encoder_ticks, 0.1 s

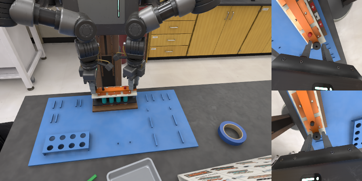R joints 102 8 -110 118 -68 2 114, 407 -65 120, 0 0 -100, 100 -8 0, 33. L joints 108 14 -118 124 -61 1 -116, 408 120 121, 0 0 -100, -74 67 0, 33. Torso joints 835. Base. Camera 1005 12 662, -71 14 -69, 15 99 5
3210,2135,799,3395,1272,2074,3344,33,3271,2207,702,3461,1355,2063,731,33,835,0,0,2048

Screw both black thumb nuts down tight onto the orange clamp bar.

3222,2131,785,3396,1288,2080,2993,33,3269,2208,708,3461,1348,2064,1084,33,835,0,0,2048
